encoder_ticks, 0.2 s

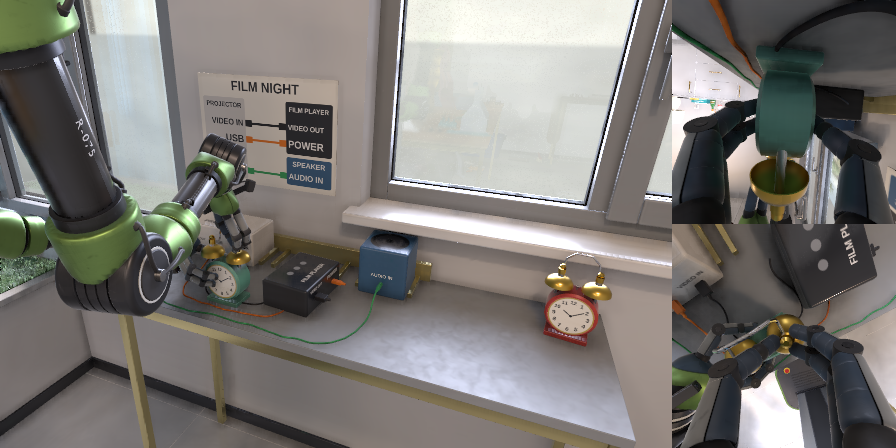R joints -24 8 98 24 -71 122, 545 11 155, 24 -7 -97, -24 -97 1, 8, tips 0 -12 146, 12 14 146, -12 12 146. L joints 5 0 71 83 -40 156, 537 64 66, 16 -90 -41, 98 17 0, 44, tips 0 31 145, 12 -30 146, -12 -30 146. Torso joints 696. Base. Camera -94 -657 578, 78 49 -38, 54 -84 2
1771,2142,3162,2317,1235,3440,8,0,-12,146,12,14,146,-12,12,146,2104,2052,2855,2997,1594,3824,44,0,31,145,12,-30,146,-12,-30,146,696,0,0,2048

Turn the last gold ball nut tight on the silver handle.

1834,2185,3106,2497,1030,3085,11,0,-13,145,12,15,146,-12,13,146,2104,2053,2848,2998,1597,3820,29,0,3,136,12,-6,138,-12,-8,139,696,0,0,2048
